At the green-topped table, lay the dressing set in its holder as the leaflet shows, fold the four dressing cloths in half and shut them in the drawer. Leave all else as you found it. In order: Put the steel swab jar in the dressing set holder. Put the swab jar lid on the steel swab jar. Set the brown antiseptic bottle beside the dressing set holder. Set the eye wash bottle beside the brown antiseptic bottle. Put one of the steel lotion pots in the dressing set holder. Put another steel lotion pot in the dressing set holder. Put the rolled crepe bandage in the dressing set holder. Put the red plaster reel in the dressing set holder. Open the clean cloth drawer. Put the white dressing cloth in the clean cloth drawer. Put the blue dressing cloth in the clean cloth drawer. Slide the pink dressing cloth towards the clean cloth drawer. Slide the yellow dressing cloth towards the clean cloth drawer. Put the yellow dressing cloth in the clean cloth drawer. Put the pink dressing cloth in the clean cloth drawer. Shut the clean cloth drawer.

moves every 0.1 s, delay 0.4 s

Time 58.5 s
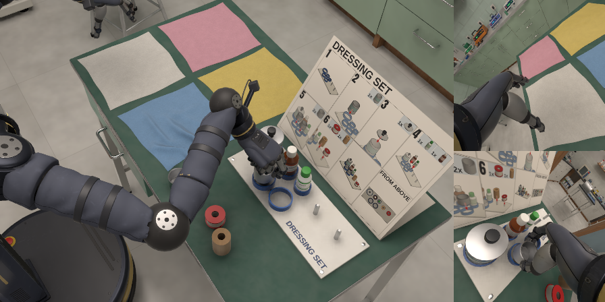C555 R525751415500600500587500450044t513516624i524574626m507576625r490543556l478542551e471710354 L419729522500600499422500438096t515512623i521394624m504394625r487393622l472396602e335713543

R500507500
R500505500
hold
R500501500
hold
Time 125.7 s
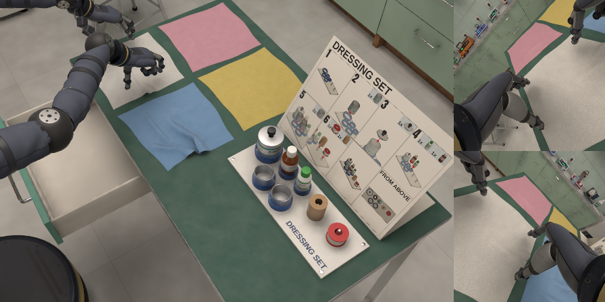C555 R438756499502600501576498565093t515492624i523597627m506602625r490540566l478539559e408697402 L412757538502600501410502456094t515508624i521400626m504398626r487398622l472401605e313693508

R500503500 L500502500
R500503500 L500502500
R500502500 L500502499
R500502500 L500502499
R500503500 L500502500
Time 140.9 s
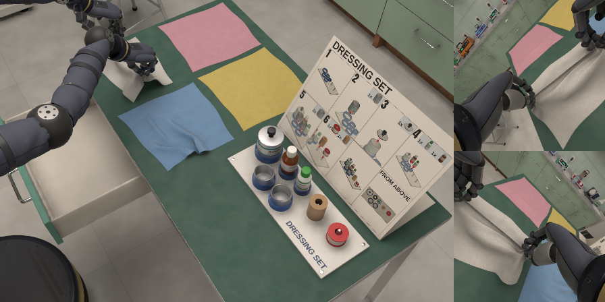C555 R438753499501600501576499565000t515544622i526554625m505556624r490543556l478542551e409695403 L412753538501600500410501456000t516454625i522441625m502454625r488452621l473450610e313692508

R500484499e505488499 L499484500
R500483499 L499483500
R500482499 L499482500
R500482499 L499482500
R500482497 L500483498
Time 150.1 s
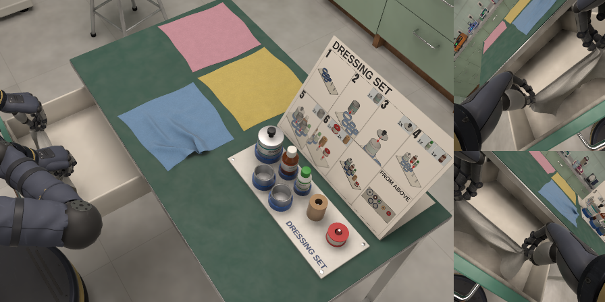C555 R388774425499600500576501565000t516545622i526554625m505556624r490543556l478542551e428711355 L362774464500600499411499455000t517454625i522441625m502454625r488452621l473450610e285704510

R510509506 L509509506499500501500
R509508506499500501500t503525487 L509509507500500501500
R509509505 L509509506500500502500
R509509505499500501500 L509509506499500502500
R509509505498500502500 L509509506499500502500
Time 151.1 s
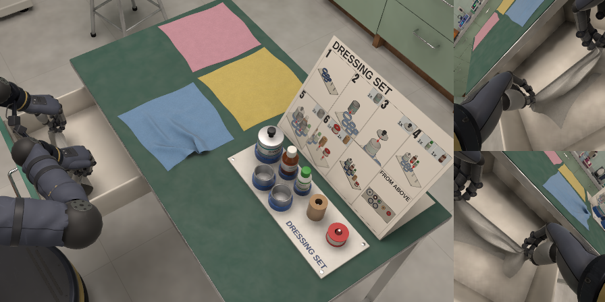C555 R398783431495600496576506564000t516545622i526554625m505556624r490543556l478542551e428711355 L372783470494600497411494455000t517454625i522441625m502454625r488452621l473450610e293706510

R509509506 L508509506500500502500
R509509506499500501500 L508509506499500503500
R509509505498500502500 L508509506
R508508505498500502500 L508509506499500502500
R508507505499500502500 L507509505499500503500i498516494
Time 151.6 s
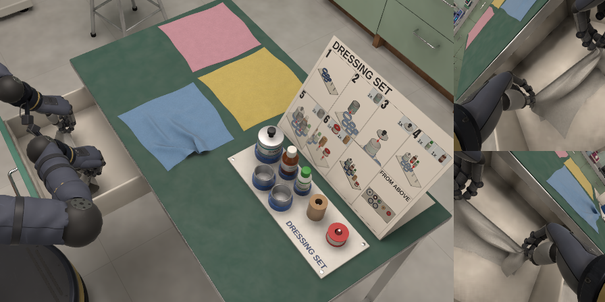C555 R402788434492599493576510565000t516545622i526554625m505556624r490543556l478542551e428711356 L377788474491600495411490456000t517454625i522441625m502454625r488452621l473450610e297706509

R507508504499500502500 L507507505499500503500
R506507504498500502500 L506506504499500502500
R505505503 L504505503
R503503502499500501500 L502504502500500501500
R501502500 L501502501
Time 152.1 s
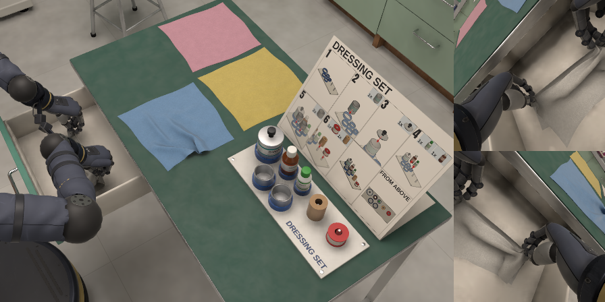C555 R407792437489599491575515564000t515545622i526554625m505556624r490543556l478542551e428711358 L381793476487599493411485456000t517452624i522440625m503454625r488452621l473450610e302707507

hold
hold
hold
Rt503521490i495488495m501490495r500500501l500500501 Lt502474487i499514495m502505497r500498501l499498500
R501501500t501504497i497499498m501500498r500500503l501499503 L500501501t500494496i499505498m501495500r499489502l498490501
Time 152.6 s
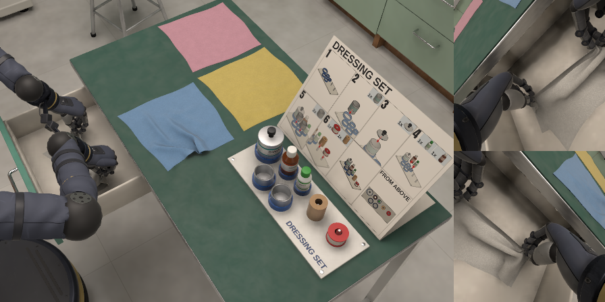C555 R409794439487598489575517564000t515545622i526554625m505556624r490543556l478542551e427711359 L382794478485599492412483456000t517452624i522440625m503454625r488452621l473450610e304707507

Rt500485501i500511500m501511501r500498508l501498507 L501501501t498516500i499494500m501479503r498482501l499482501
R502501501t499478502i499513500m500514501r500499506l501497506 L501501501t498520500i499491500m501478501r500481500l500481500
Rt499476503i499515500m500514502l500498505 L501501501t497525500i499490500m501479500l501489499
R500500501t499487501i499508500m500507501r500500502l500499503 Lt499516500i500494500m501491498r501493499l501494499
Rt500496500m500502500r500500502 L501500500i500498500m500497499l501496499
hold
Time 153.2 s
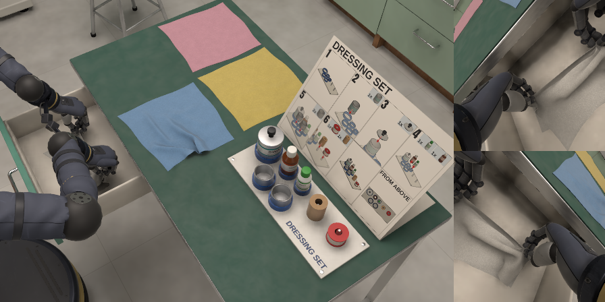C555 R409794439487598489575517564006t516540622i524560625m506561624r490541561l479540555e427711359 L383795478485599492412483456002t517457623i521437625m503443626r486439623l471438611e304707507

R500500500t500501500r500500502 Lt500500501
Rr500499501
hold
Rr500499501
hold
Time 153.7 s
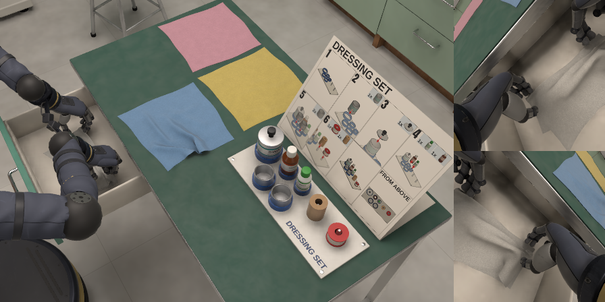C555 R409795439487598489575517564033t515523624i524571625m506571625r490541565l478539559e427711359 L383795478485599492412483456033t515477624i521429625m504429625r487429622l473427609e305707506

hold
R500498500 L500497499
R500494500501500499500 L500494500
R501489500 L500490501501500499500
R501486500501500498500 L500486501501500498500
R499483500502500498500 L500482500501500497500e497491504
R498480499503500497500 L498480499502500496500e494490505
R496477497503500496500 L495478496502500495500
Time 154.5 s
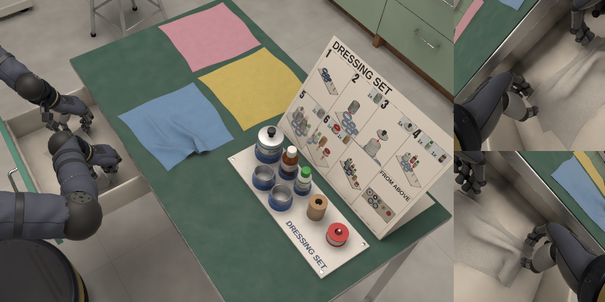C555 R409793439487599490575516564033t515523624i524571625m506571625r490540566l478539559e427711359 L383793478485599492412483456032t515477625i521429625m504429625r487429622l473427609e304707507

R493475495504500495500 L493475496502500494500
R492475495504500495500 L493475496503500494500
R493477496504500495500 L493477496503500495500
R495483497503500496500 L495482496502500496500
R497489498 L497489497
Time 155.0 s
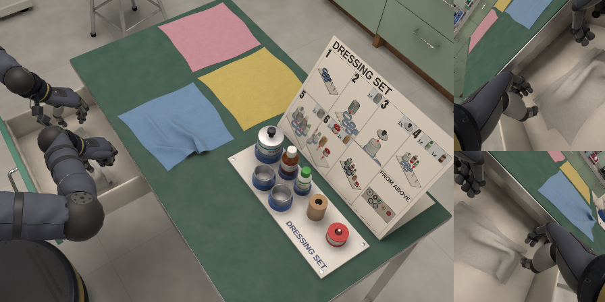C555 R409782438493600494576509565033t515523624i524571625m506571625r490540566l478539559e429707357 L382782478492600496411491456032t515477625i521429625m504429625r487429622l473427609e301703509

R499494499500500499500 L498495499500500499500
hold
L500500500500500500500
hold
L500501499
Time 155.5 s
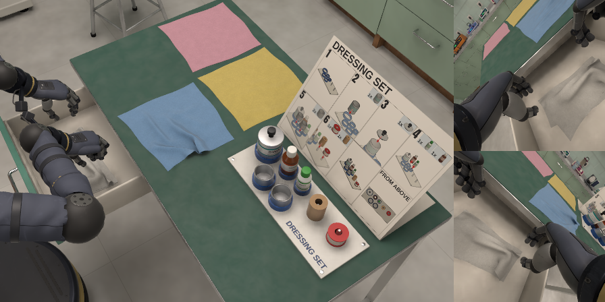C555 R406773437500600500576500565033t515523624i524571625m506571625r490540566l478539559e431704355 L380773476500600500411500455032t515477625i521429625m504429625r487429622l473427609e295700511

L499503498500500501500
L498508498499500502500e505500499
L497514496498499504500
L496519495498499505500
L496522494497499505500
L495523493497498505500
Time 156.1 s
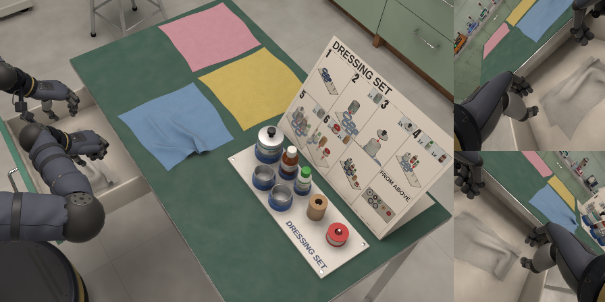C555 R406772437500600500576500565033t515523624i524571625m506571625r490540566l478539559e431704355 L379774476499600499411499455032t515477625i521429625m504429625r487429622l473427609e295701511

L495523494498498506500
L496522494498499505500
L497519496498499504500e507506496
L498516497
L499512499499500501500
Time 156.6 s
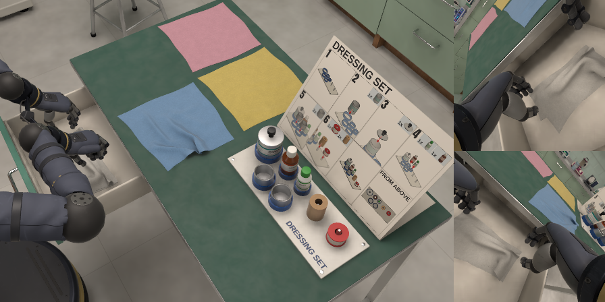C555 R406772437500600500576500565033t515523624i524571625m506571625r490540566l478539559e431704355 L377785472490599494412488453032t515477625i521429625m504429625r487429622l473427609e298704509

L499509500
L500506500
L500504499
L500502500
hold
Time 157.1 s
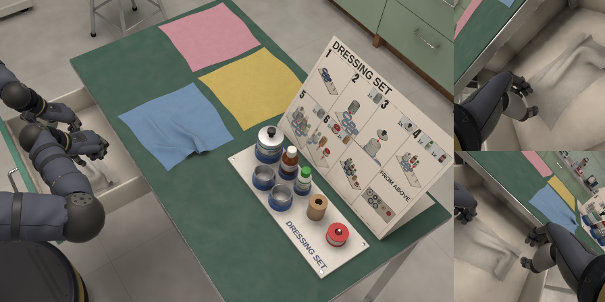C555 R406772437500600500576500565033t515523624i524571625m506571625r490540566l478539559e431704355 L375794471484598491414482453032t515477625i521429625m504429625r487429622l473427609e301708507

L500500500
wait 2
L500501500
L500503500
L500504500
L500504500
hold
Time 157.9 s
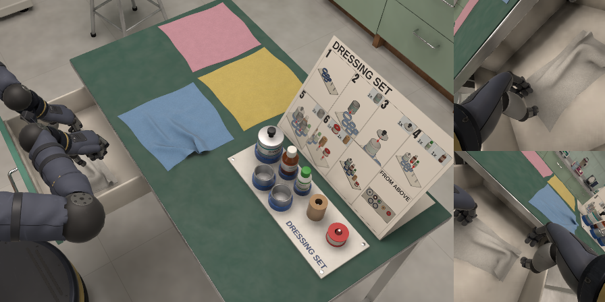C555 R406773437500600500576500565033t515523624i524571625m506571625r490540566l478539559e431704355 L376795471485598491414482453032t515477625i521429625m504429625r487429622l473427609e301710506

hold
hold
L500501500
hold
L500502499
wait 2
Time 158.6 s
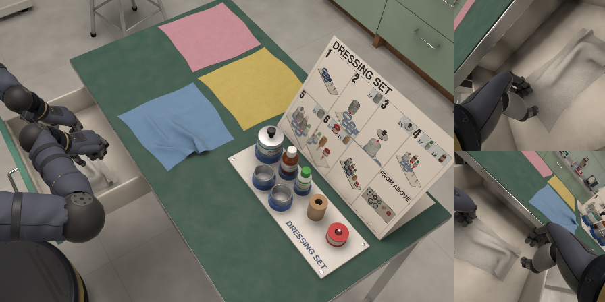C555 R406773437500600500576500565033t515523624i524571625m506571625r490540566l478539559e431704355 L376797471485598491414482453032t515477625i521429625m504429625r487429622l473427609e301711506

hold
L500501501
L500502500
L500502500
hold
hold
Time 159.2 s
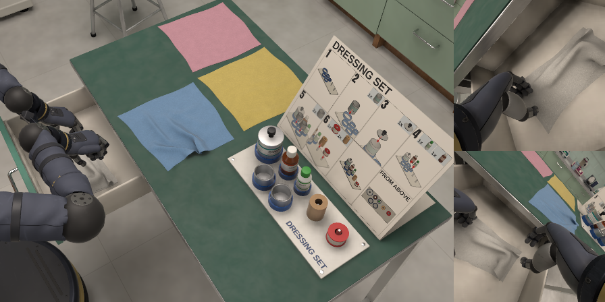C555 R406772437500600500576500565033t515523624i524571625m506571625r490540566l478539559e431704355 L376798470485598491414482453032t515477625i521429625m504429625r487429622l473427609e302711506

hold
L499501500
L499502500
L500502500
hold
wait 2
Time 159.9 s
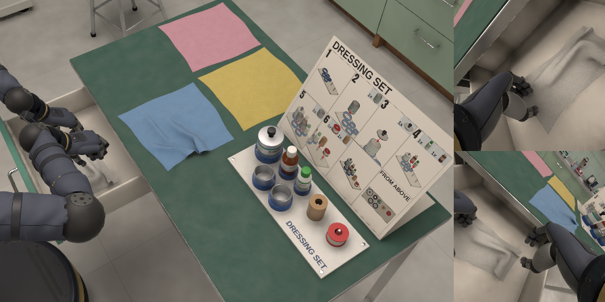C555 R406773437500600500576500565033t515523624i524571625m506571625r490540566l478539559e431704355 L375799471485598491414482453032t515477625i521429625m504429625r487429622l473427609e302711506

hold
L501500501
L503500503
L504499503
L503499503
L503500504
L503500504
L504500504
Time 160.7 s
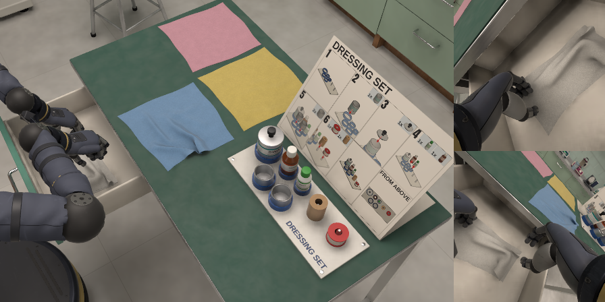C555 R406772437500600500576500565033t515523624i524571625m506571625r490540566l478539559e431704355 L376799471485598491414482453032t515477625i521429625m504429625r487429622l473427609e302712505

L504500504
L503500503
L502500502
L502500502
hold
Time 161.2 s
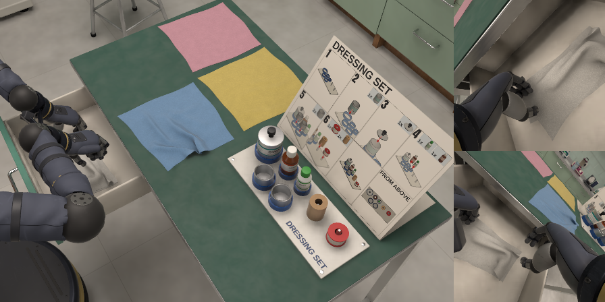C555 R406772437500600500576500565033t515523624i524571625m506571625r490540566l478539559e431704355 L378799473485598491414482453032t515477625i521429625m504429625r487429622l473427609e303711505

hold
hold
L499498498e502496501
L497497497
L496496496
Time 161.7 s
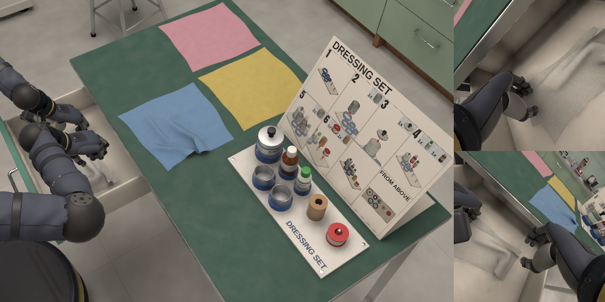C555 R406773437500600500576500565033t515523624i524571625m506571625r490540566l478539559e431704355 L379799475485598491414482453032t515477625i521429625m504429625r487429622l473427609e303711505

L494497495
R499500500 L494498494
L494500494
L496503496
L498505498
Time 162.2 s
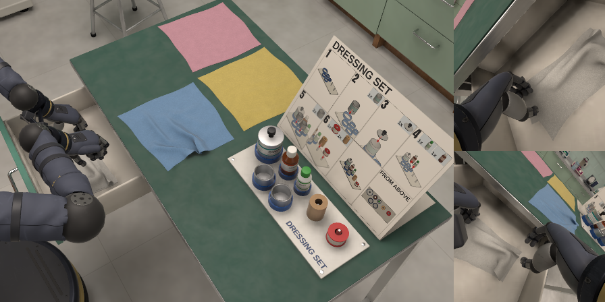C555 R406773437500600500576500565033t515523624i524571625m506571625r490540566l478539559e431704355 L378798473485598491414482453032t515477625i521429625m504429625r487429622l473427609e303710506

L499505500
L499504500
L500503500
hold
hold
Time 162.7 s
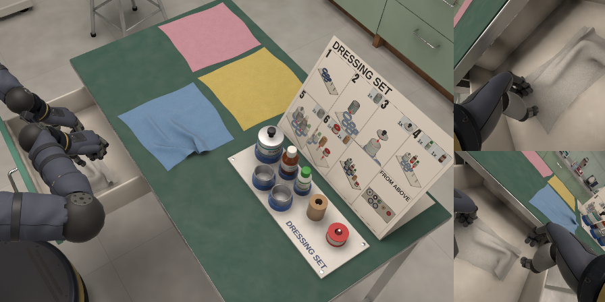C555 R406773437500600500576500565033t515523624i524571625m506571625r490540566l478539559e431704355 L376799471485598491414482453032t515477625i521429625m504429625r487429622l473427609e302711505

L499502500i500500501m500500501
L499503500
Lm500500501
Li501498501
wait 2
L499504500
L500504501i500497500
L501503502i500496500
L502503503m500498500
L502503504
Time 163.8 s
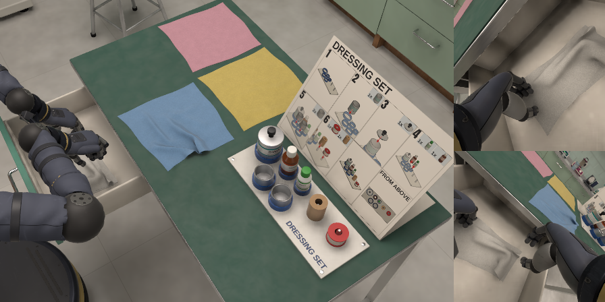C555 R406773437500600500576500565033t515523624i524571625m506571625r490540566l478539559e431704355 L376800471485599492413483453031t515477625i521431626m504430625r487429622l473427609e302712505

L502502504i500495501m500497501
L503502504i500494501m500497501
L503502503
L503502503m500497501
L503503504i500495501
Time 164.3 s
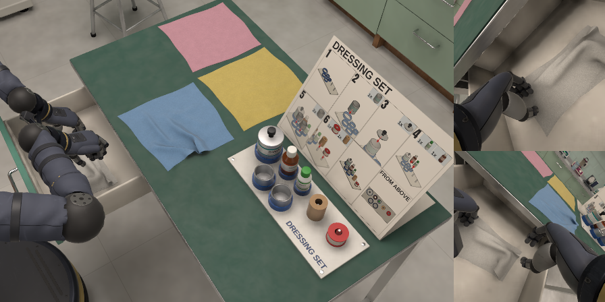C555 R406773436500600500576500565033t515523624i524571625m506571625r490540566l478539559e431704355 L377800472485599491413483453030t515477625i521432625m504431625r487429622l473427609e302712505

L503503504
L502502503
L501503503
L501503502
hold
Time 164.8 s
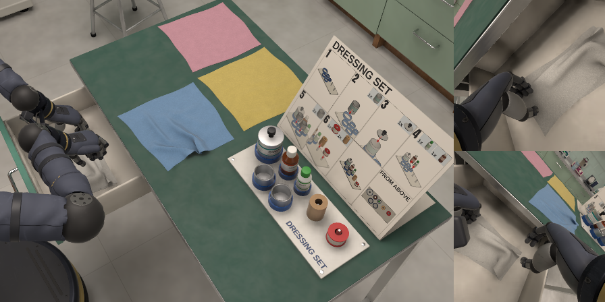C555 R406772436500600500576500565033t515523624i524571625m506571625r490540566l478539559e431704355 L379800474485599491413483453032t515477625i521430625m504430625r487429622l473427609e303711505

L500503501
Li501496501
Lm499499501
hold
L500501501
L499498501
L499494500m500499500
L500489500i500498500e501492503
L498486499501500499500i499502499m501501499e499491504
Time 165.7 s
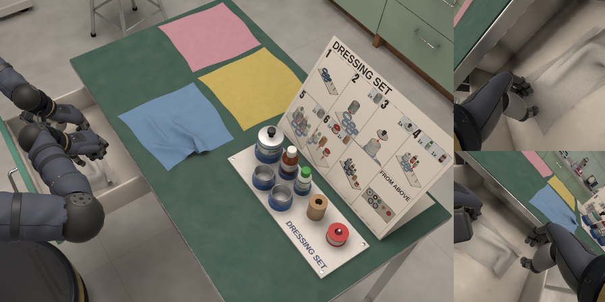C555 R406772436500600500576500565033t515523624i524571625m506571625r490540566l478539559e431704355 L380800475485599491413483453032t515477625i521430625m504429626r487429622l473427609e303711505

L496486497501501498500i499504499
L492487495501501497500
R500500500 L489487494502501495500
L486488493503501495500
L486488492503501495500
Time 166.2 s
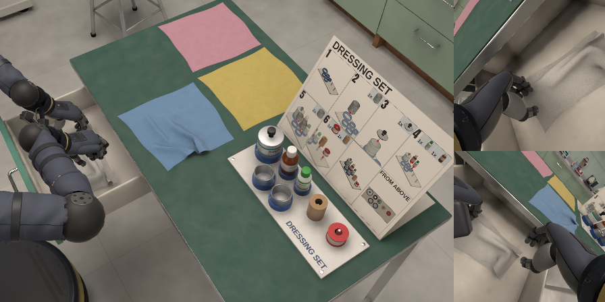C555 R406772437500600500576500565033t515523624i524571625m506571625r490540566l478539559e431704355 L379796475485599492413483453034t515477625i521426626m504429626r487429622l473427609e303708506

L487489492503501494500
L488490493502501495500
L490493494502501496500
L493496496
L497498498500501499500
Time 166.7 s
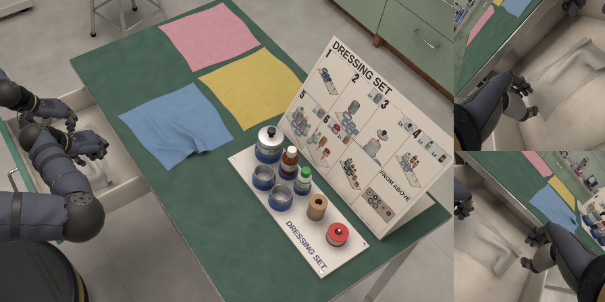C555 R406773437500600500576500565033t515523624i524571625m506571625r490540566l478539559e431704355 L373789472493600497411493454032t515477625i521430625m504429625r487429622l473427609e295708508

hold
L500500500500500500500
hold
hold
Lt500504500i500495501m500498500r500501500
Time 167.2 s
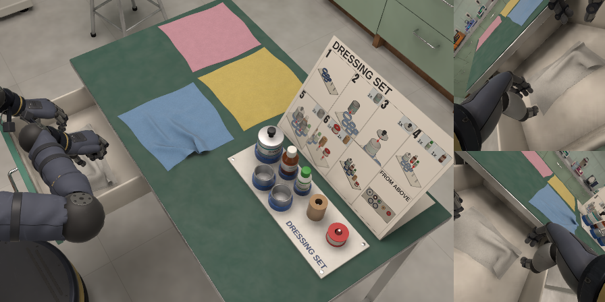C555 R406773437500600500576500565033t515523624i524571625m506571625r490540566l478539559e431704355 L369785469500600500410500455032t515477625i521430625m504429625r487429622l473427609e290708509

Lt500514502i501486502m500489502r501511495l501506499
Lt500526501i502473501m501477502r502528475l504523490
Lt501527499i503473499m502470500r502528458l506533472
Lt500522496i502482498m502475498r502518454l505528458
Li501490497r501505473l501511464
Lt500507498r501501489l501502480
Ll500500494
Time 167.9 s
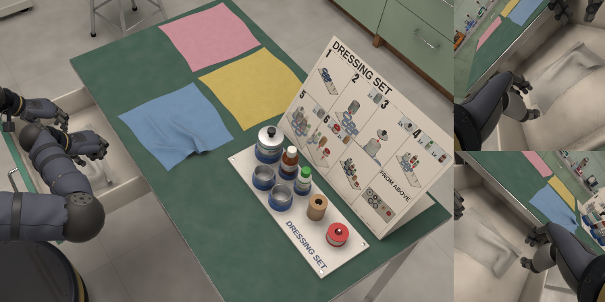C555 R406773437500600500576500565033t515523624i524571625m506571625r490540566l478539559e431704355 L369785469500600500410500455058t515490627i522415627m504419627r488442614l474435607e290708509

Lr500499495l501500496
Lr500500498l500500498
Lr500499497l500499498
hold
hold
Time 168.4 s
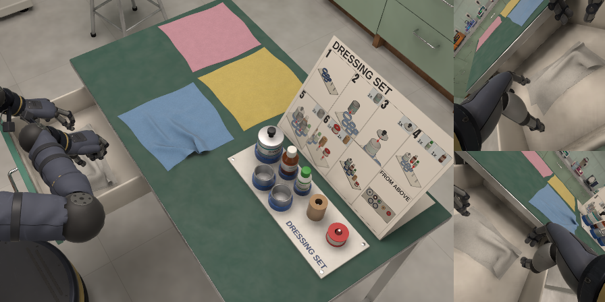C555 R406773437500600500576500565033t515523624i524571625m506571625r490540566l478539559e431704355 L369785469500600500410500455096t515512623i523398626m506394625r490461570l479462563e290708509

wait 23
L500501500t500487502i500505500m500508500
L500502500t500483502i500509500m500512500
L499503500500499500500t500485501m500512500
L499504499t499489500m500512500
L499505499500499500500t499490499i501506498m500512500
L499505499t500487500i500509500m500512500e503501499
L499505499500499500500t500488500i500511500m500512500
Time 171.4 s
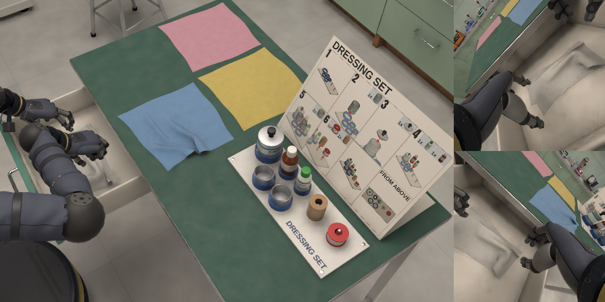C555 R406773437500600500576500565033t515523624i524571625m506571625r490540566l478539559e431704355 L369786469500600500411500455085t516503625i523404627m506401625r490460566l479461560e290708509

L500505499t500489500i500512500m500512500
L499506499500499500500t500491500i500511500m500512500
L499505500500498499500t500497500i500512500m500505500
L499505500t500498500i500505500m500505500
L499505499501499500500t500501500m500501500
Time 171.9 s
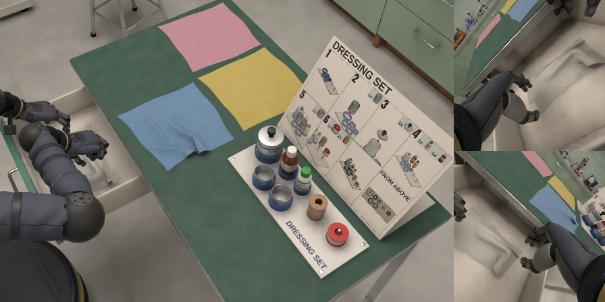C555 R406773437500600500576500565033t515523624i524571625m506571625r490540566l478539559e431704355 L369788469500600500411500454052t515484625i523416626m506419625r490460566l479461560e291709508

L499505499t501494499i500502499m500504499r500500499l500500499
L499505499500499500500t500498500i500502500m500501500
L499505499t500495499i500503499m500503499
L499505500500499500500t500501500i500501500m500500501
L499505500500498500500r500500501
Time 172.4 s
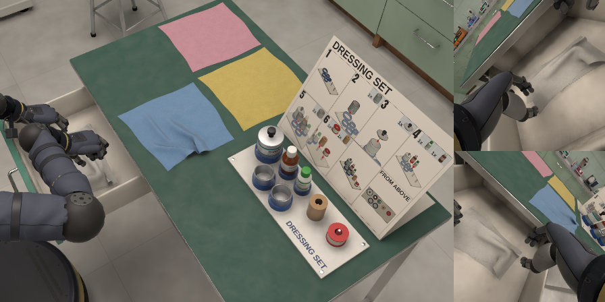C555 R406773437500600500576500565033t515523624i524571625m506571625r490540566l478539559e431704355 L368791468501600500412501452032t515477625i524429626m506430625r490460566l479461560e291712507

L499505499
L499505498500499500500
L500505499
L500505500500499499500
L499504500
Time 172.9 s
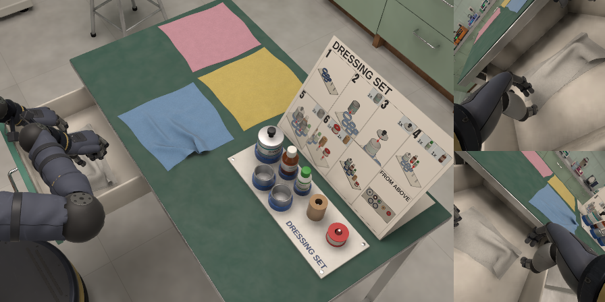C555 R406773437500600500576500565033t515523624i524571625m506571625r490540566l478539559e431704355 L368794468500600500414500450027t515474624i524432625m506432625r490460566l478461559e291714506

L499503499500499500500
L500502499
L500501499
hold
hold
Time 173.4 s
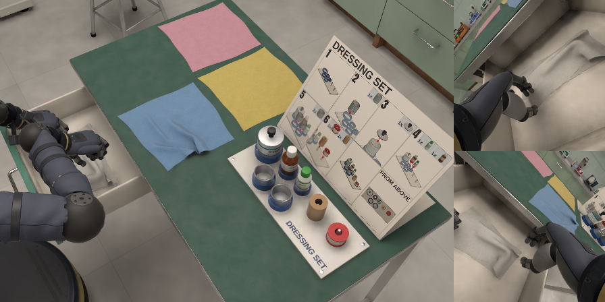C555 R406773437500600500576500565033t515523624i524571625m506571625r490540566l478539559e431704355 L368797468501600500414501448028t515475624i524432625m506432626r490460566l478461559e291716505

L500501500
L500503500
L500505500
L500506500e503501500
L500506500
L500506500
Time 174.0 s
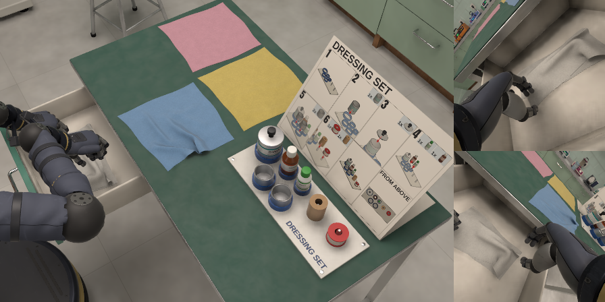C555 R406773437500600500576500565033t515523624i524571625m506571625r490540566l478539559e431704355 L367798467501600500415501448028t515475624i524432625m506432626r490460566l478461559e291716505

L500505500
L500503500
hold
Lm500499500
hold
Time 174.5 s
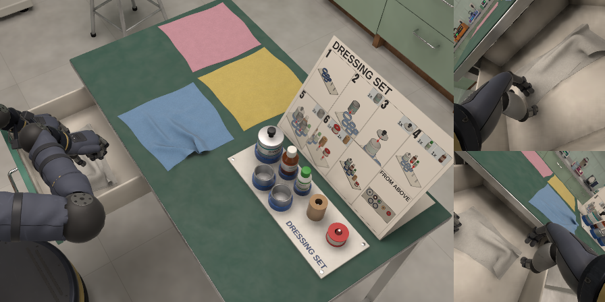C555 R406773437500600500576500565033t515523624i524571625m506571625r490540566l478539559e431704355 L368801468501600500415501448028t515475624i524432625m506432625r490460566l478461559e292717504

Li500499501
Lt500497501i500502501m500503501
Lt500496500i500504500m500504500
L499503500t500495500i500505500m500505500
Lt500495500i500506500m500505500
Lt500496500m500504500
Lt500496500i500505500m500504500
Lt500495500i500505500m500505500
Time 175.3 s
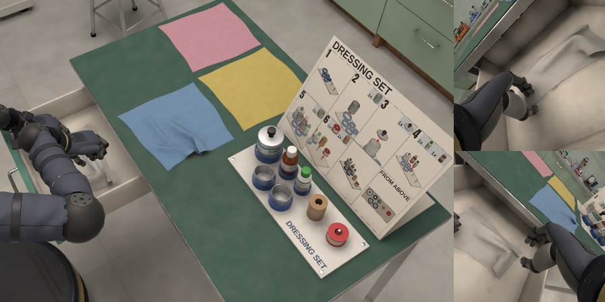C555 R406773436500600500576500565033t515523624i524571625m506571625r490540566l478539559e431704355 L368801468502600500415502448024t515473625i523434626m506434625r490460566l478461559e292718504

Li500505500
Lt500495500i500505500m500504500
Lt499495500i500505500m500504500
Lt499495500i500505500m500504500
Lt499494500i500505500m500504501
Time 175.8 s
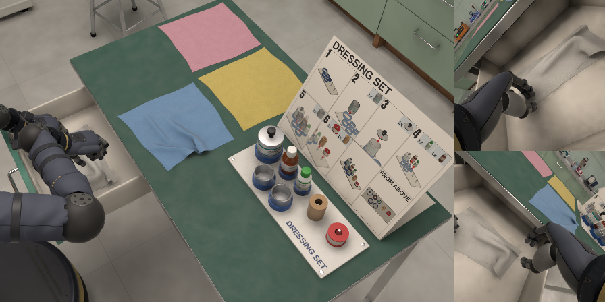C555 R406773437500600500576500565033t515523624i524571625m506571625r490540566l478539559e431704355 L368801468502600500415502448010t515467624i523442625m506441625r490460566l478461559e292718504

Lt500494500i500506499m500505500
Lt500492500m500505500
Lt500496499i500503499
Lt501484494i498506498m499507497r500500498
Lt502470488i496512495m498514493r500500497l501499498
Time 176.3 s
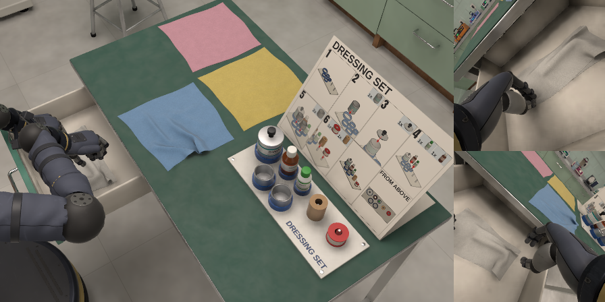C555 R406773436500600500576500565033t515523624i524571625m506571625r490540566l478539559e431704355 L368801468502600500415502448000t515461625i524448626m506447626r490460566l478461559e292718504

Lt504461483i495514493m498518490
Lr500500497l501499497
Lr500500497
Lt503463482l500500498
Lr500500497l500500498
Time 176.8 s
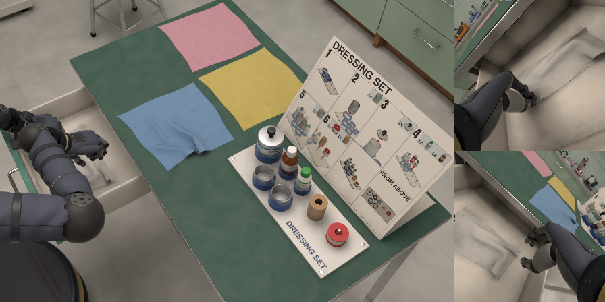C555 R406773436500600500576500565033t515523624i524571625m506571625r490540566l478539559e431704355 L368801468501600501415501448000t515460626i524454624m507449626r490460565l479461559e292718504

Ll500500498
Lr500500497l500499498
Lr500499497l500499498
L499501500l500499498
L499500501l500499498
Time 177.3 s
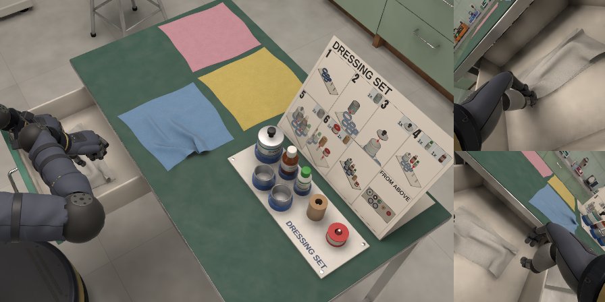C555 R406773436500600500576500565033t515523624i524571625m506571625r490540566l478539559e431704355 L368801467501600500415501448000t516457626i524452625m506451625r491460560l479460555e292718504

L500497501r499499499
L500494501
L500493501r499499499
L500492501r500499499
L501491502r500498499
L502491503
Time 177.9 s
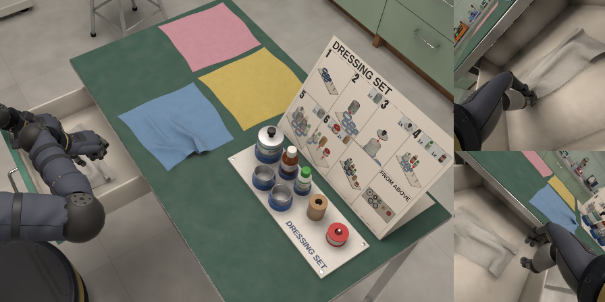C555 R406773437500600500576500565033t515523624i524571625m506571625r490540566l478539559e431704355 L368800468501600500415501448000t516457625i524452625m506451625r490459557l478458551e292717504

L503491503
L504491504
L505490505e503492503
L505490505e503491503
L505490505e502493503
